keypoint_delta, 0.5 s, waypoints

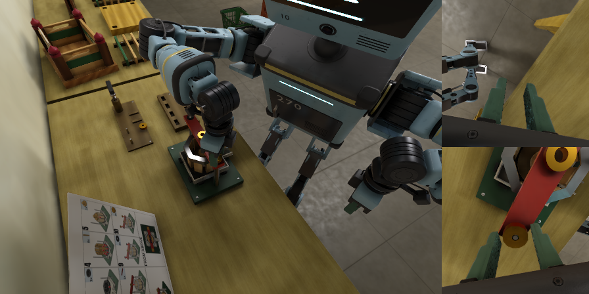R 6 562 403, 0 100 0, 38 0 93, 40. L 363 585 269, 0 100 0, -68 0 -73, 24. Base. Camera 1566, 2 79 61, 100 -3 0

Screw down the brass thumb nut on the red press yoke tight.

R501500500545499501451499500 L500500500 B500500500
